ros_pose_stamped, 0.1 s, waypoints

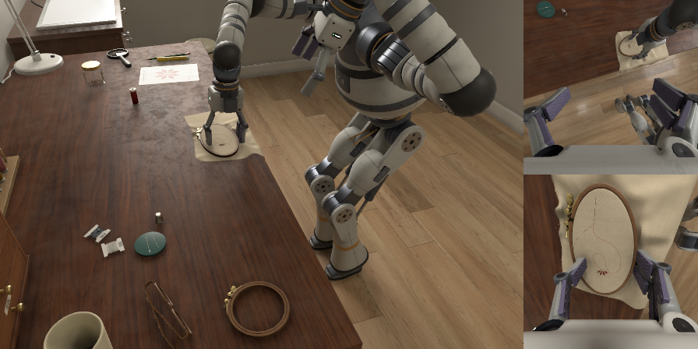R 467 80 19, 8 1 -100, -99 -8 -8, 78. L 339 289 278, 33 -28 -90, -29 -94 18, 120. Camera 647 992 627, -23 -74 -62, -95 30 0
right_pose: {position: {x: 0.4673, y: 0.0802, z: 0.0189}, orientation: {x: -0.736, y: 0.676, z: -0.027, w: 0.031}}
right_gripper: {position: 0.0780}
left_pose: {position: {x: 0.3392, y: 0.2894, z: 0.2782}, orientation: {x: 0.966, y: -0.128, z: 0.189, w: 0.120}}
left_gripper: {position: 0.1200}

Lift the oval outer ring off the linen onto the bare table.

right_pose: {position: {x: 0.4693, y: 0.0800, z: 0.0091}, orientation: {x: -0.738, y: 0.674, z: 0.010, w: -0.010}}
right_gripper: {position: 0.0743}
left_pose: {position: {x: 0.3412, y: 0.2901, z: 0.2778}, orientation: {x: 0.966, y: -0.128, z: 0.188, w: 0.121}}
